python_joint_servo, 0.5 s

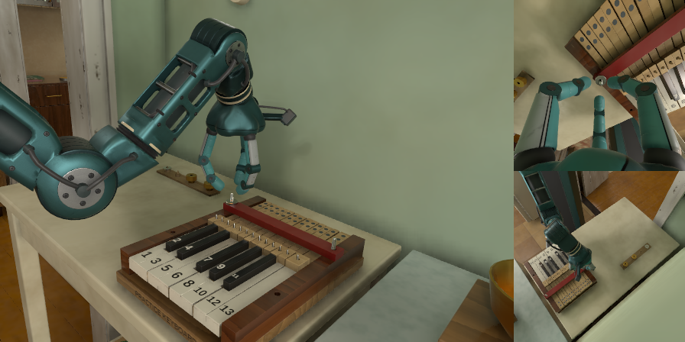R joints -40 35 101 21 -101 157, 432 343 107, 0 0 -100, -29 -96 0, 30, tips 0 -24 152, 20 12 152, -20 12 153. Torso joints 643. Base. Camera 513 -300 358, -6 94 -33, 99 8 6
arm.servo_j([-0.696, 0.612, 1.768, 0.363, -1.755, 2.745])
arm.gripper.move(0.030)
arm.move_thumb(0.000, -0.024, 0.152)
arm.move_index(0.020, 0.012, 0.152)
arm.move_middle(-0.020, 0.012, 0.153)
torso.move(0.643)
base.move(0.000, 0.000, 0.000)

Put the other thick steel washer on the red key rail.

arm.servo_j([-0.924, 0.767, 1.570, 0.325, -1.762, 2.790])
arm.gripper.move(0.032)
arm.move_index(0.021, 0.012, 0.152)
